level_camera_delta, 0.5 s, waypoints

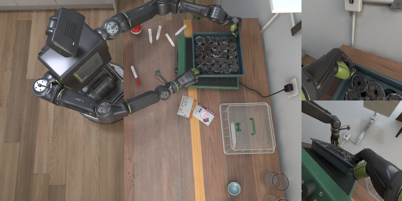R 240 1129 398, 62 69 39, 61 -73 32, 2, tips 13 38 123, 21 58 125, 6 51 125, -10 43 56, -22 42 51. L 493 1136 634, 40 80 -46, -74 -2 -67, 0, tips 15 -38 122, 17 -50 123, 5 -47 122, -13 -48 121, -27 -50 109. Camera 1228, 0 98 22, 100 0 0

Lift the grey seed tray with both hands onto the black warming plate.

R490529490504501503498t501533483i498481492m499484489r500500500l501500500 L493532488504501504500t498474488i502515493m500510494l500500500
